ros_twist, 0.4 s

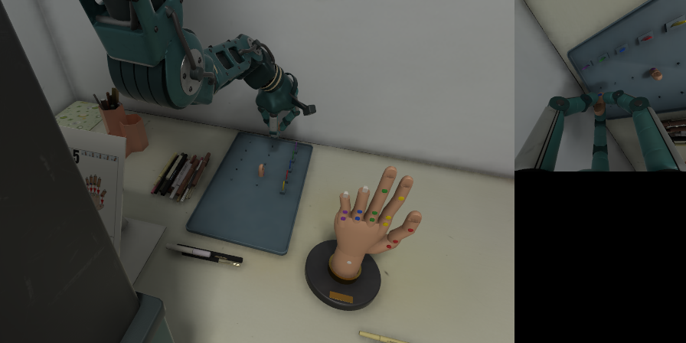R 506 -89 91, 26 -2 -97, -54 83 -16, 9, tips 0 -12 151, 12 7 152, -12 7 152. Base. Camera -163 -214 553, 72 19 -67, 28 -96 3

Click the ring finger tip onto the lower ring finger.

twist: {linear: {x: -0.191, y: -0.097, z: 0.141}, angular: {x: 0.08, y: 0.12, z: -0.77}}
gripper: {position: 0.012}
thumb: {thumb_x: 0.000, thumb_y: 0.000, thumb_z: 0.000}
index: {index_x: 0.000, index_y: 0.000, index_z: 0.000}
middle: {middle_x: 0.000, middle_y: 0.000, middle_z: 0.000}
cmd_vel: {linear: {x: 0.000, y: 0.000}, angular: {z: 0.000}}
